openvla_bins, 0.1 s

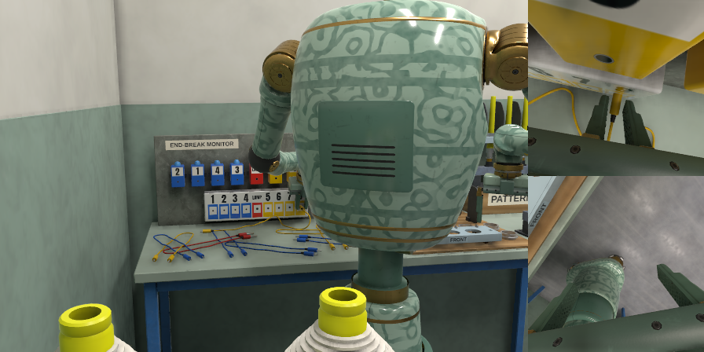R 638 117 1288, 1 99 16, 89 6 -45, 110. L 137 107 1764, -6 78 63, 99 -3 14, 21. Base. Camera 470, -1 -99 -17

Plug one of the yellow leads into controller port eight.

128 128 128 128 128 128 255 128 128 128 128 128 128 49 128 128 128
